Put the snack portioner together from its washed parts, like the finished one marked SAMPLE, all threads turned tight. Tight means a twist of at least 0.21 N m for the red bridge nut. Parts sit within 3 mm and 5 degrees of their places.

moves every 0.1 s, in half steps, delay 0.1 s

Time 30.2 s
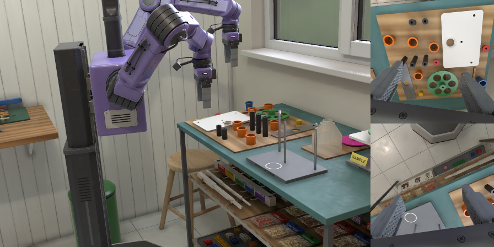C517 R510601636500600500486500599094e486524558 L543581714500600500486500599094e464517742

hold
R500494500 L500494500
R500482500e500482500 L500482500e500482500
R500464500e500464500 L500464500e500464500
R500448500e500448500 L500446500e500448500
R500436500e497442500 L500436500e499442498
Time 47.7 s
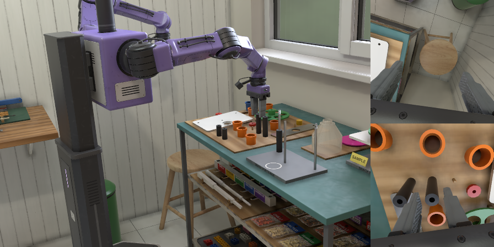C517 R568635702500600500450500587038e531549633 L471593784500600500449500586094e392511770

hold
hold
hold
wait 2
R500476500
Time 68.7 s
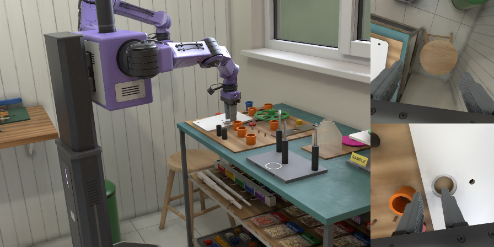C517 R542646729500600500461500592031e516559655 L471593784500600500449500586094e392511770

hold
hold
R498500501500500500469
R496502505
R493504507
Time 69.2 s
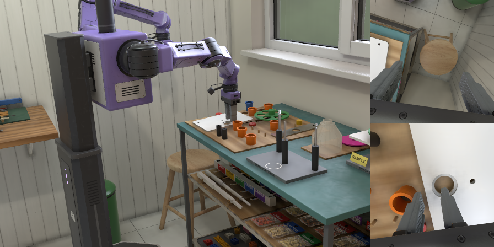C517 R542646729500600500461500592000e516559656 L471593784500600500449500586094e392511770

R490504510
R491504511
R491506511
R493506510
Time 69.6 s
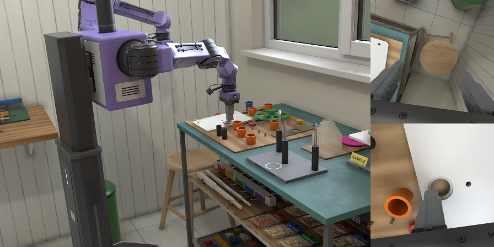C517 R540647731500600500461500592000e514560657 L471593784500600500449500586094e392511770

R490506510
R490504510
R490504510
R491504509
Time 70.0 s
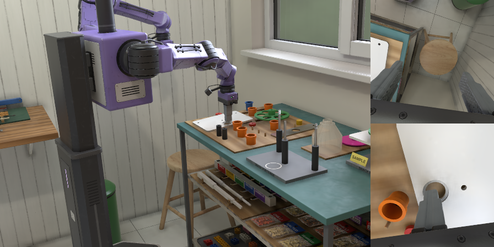C517 R539647732500600500461500592000e513562659 L471593784500600500449500586094e392511770

hold
hold
R500506500
R500512500
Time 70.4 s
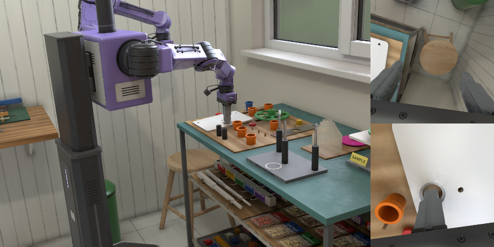C517 R538648733500600500461500592000e512563660 L471593784500600500449500586094e392511770

R500514500
R500514500
R502514499
R500514500
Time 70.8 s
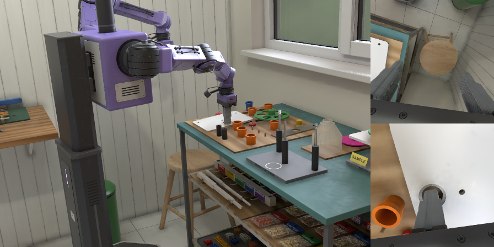C517 R538650733500600500461500592000e511565660 L471593784500600500449500586094e392511770

hold
hold
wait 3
R498500504
R495500511
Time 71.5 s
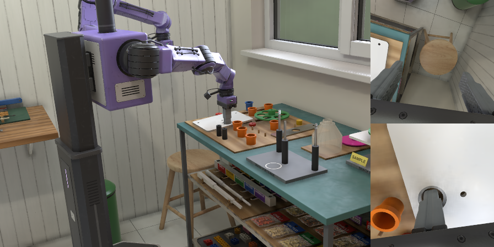C517 R538652733500600500461500592000e510566661 L471593784500600500449500586094e392511770

R493500515
R493500515
R495500511
R497498507
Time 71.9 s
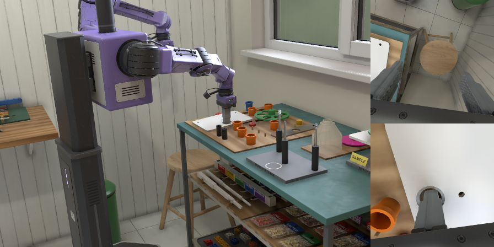C517 R537652735500600500461500592000e506569663 L471593784500600500449500586094e392511770

R498488501
R500476500
R503468498
R502466496500500500532
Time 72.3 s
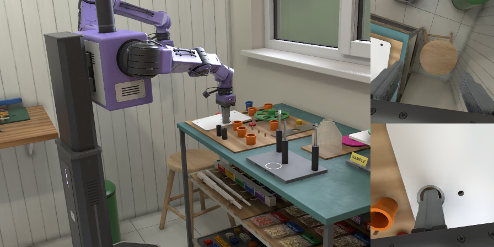C517 R537649736500600500461500592000e507566662 L471593784500600500449500586094e392511770

R507476485e532472477
R510488476
R513496471
R512500472
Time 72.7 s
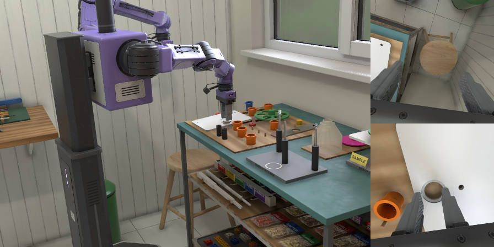C517 R538646733500600500461500592032e513561658 L471593784500600500449500586094e392511770

R509498481
hold
hold
hold
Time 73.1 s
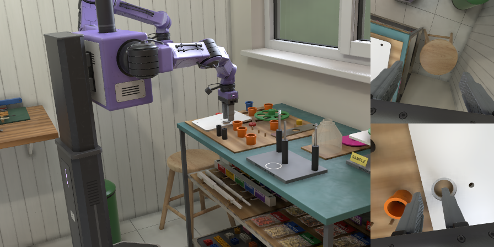C517 R539646730500600500461500592032e515560656 L471593784500600500449500586094e392511770

R499502498
R499506498
R500510497
R502512499
R500514500
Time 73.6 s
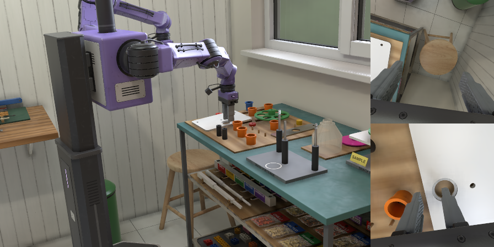C517 R539647730500600500461500592032e515560656 L471593784500600500449500586094e392511770

R500514500
R499516498
R500514497
R500514497
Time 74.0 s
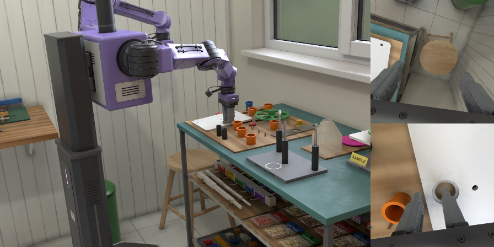C517 R539649730500600500461500592032e515562657 L471593784500600500449500586094e392511770

R500514500
R500514500
R500512500
R500508500
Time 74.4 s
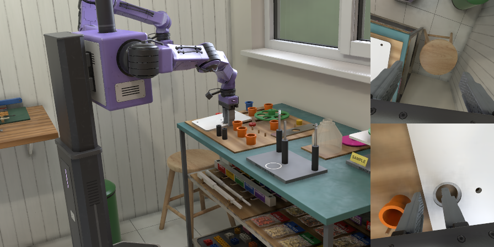C517 R540652730500600500461500592032e514564657 L471593784500600500449500586094e392511770

hold
hold
R499500498501500502468
hold
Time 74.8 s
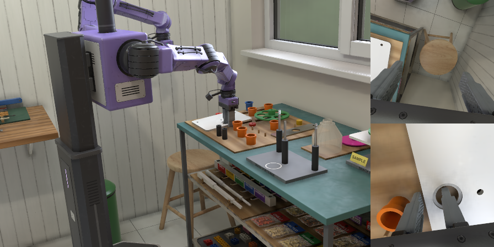C517 R540652730500600500461500592032e514564657 L471593784500600500449500586094e392511770

hold
R500500500500500500500
hold
hold
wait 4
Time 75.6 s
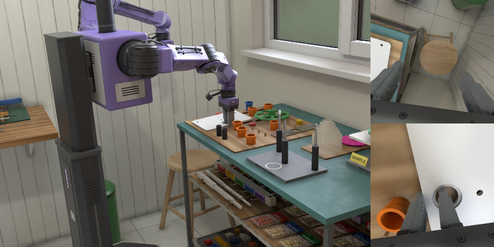C517 R539652730500600500461500592023e514564657 L471593784500600500449500586094e392511770

R498500501
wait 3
R500476497
R501450494
R505424476500508500500e542430460
R509414451501518502500
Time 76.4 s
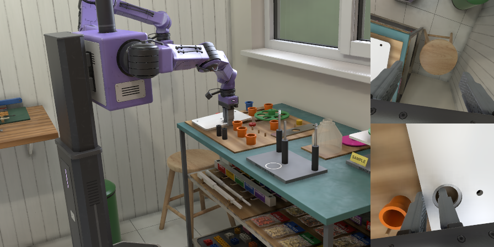C517 R539648730500600499461501592023e516559655 L471593784500600500449500586094e392511770

R513418419501530502500
R518428395502538503500
R519436380501542504500
R521440376501544504500e540416387
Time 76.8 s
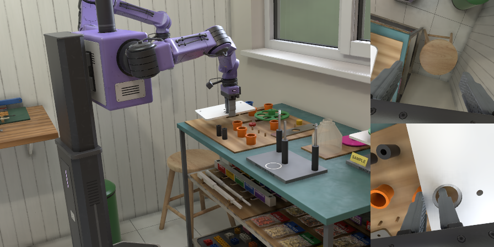C517 R542635716500600500477500597023e526542640 L471593784500600500449500586094e392511770

R519440375500546503500e528424386
R519442375500546503500
R520440374500546503500
R520440374500544503500
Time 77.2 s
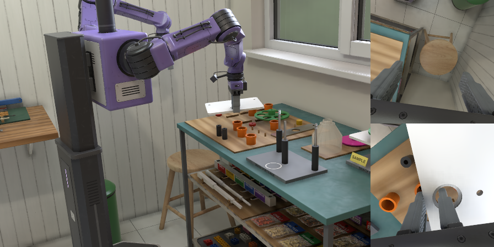C517 R546626696499600500503500600023e530529621 L471593784500600500449500586094e392511770

R520440374501546502500e492446380
R519442375501546502500e485456377
R520444377501546502500e478464378
R521448379500546503500e471470385
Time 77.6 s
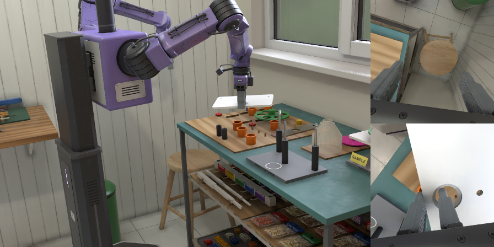C517 R550615672498600501533500595023e528520601 L471593784500600500449500586094e392511770

R521454379500544503500e467480386
R521462376501544502500
R522472373501544502500
R522478370501546502500e454510385
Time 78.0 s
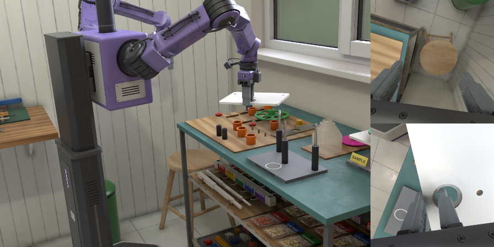C517 R553609654497600502553500585023e522517582 L471593784500600500449500586094e392511770

R521484369501548502500
R522486370501548502500
R521490379501546502500e446530405
R519492390500544500500e450530420
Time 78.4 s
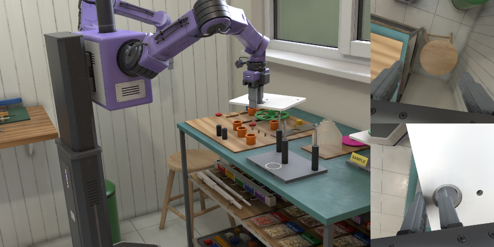C517 R558606630497600504577500564023e513521564 L471593784500600500449500586094e392511770

R513500412501536502500e458510449
R509508427500528503500e462436513
R511510433500522500500e465390560
R515510432499520498500e470396568
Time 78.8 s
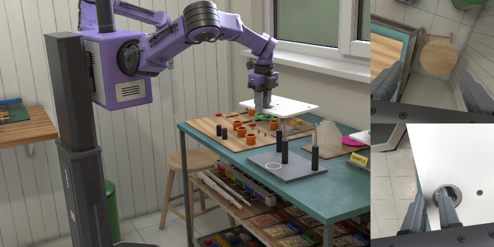C517 R559607616495600505587502549023e507515562 L471592783500600500449500586094e392511770

R515512435499520496500e478436545
R511512447500518497500e486470522
R507510465
hold
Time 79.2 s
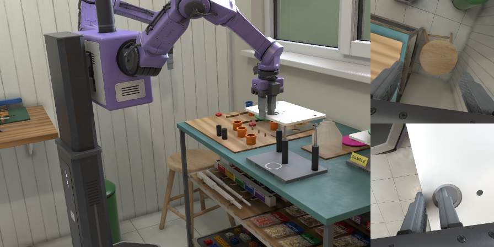C517 R561609608497600505591501541023e504507568 L471593784500600500449500586094e392511770

hold
hold
hold
R500498500500500497500
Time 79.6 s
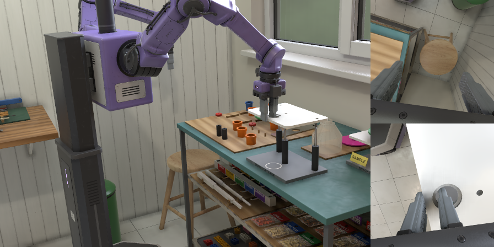C517 R562609607497600505592501540023e504507568 L471593784500600500449500586094e392511769

R500500500
R498504501500498497500
R497508502500498497500e502496506
R494512502502498496500e501494509
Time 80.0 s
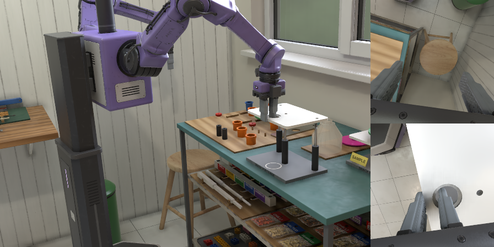C517 R562610607498600505592500540023e504507568 L471593784500600500449500586094e392511769

R496512501e503494510
R497512500e505496511
R499510498e507498513
R500508500e504498509
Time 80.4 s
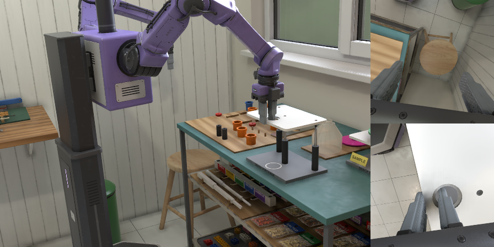C517 R561613607499600506591499541023e505506570 L471593784500600500449500586094e392511770

Re504500505
hold
hold
hold
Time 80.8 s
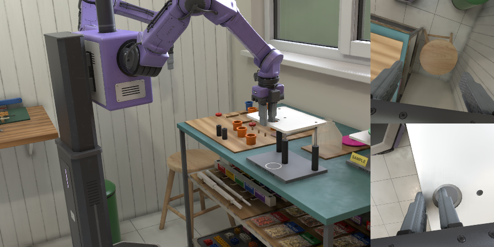C517 R561614607499600506591499540023e506505571 L471593784500600500449500586094e392511770

R500506500
R500516500
R500526500
R498528501
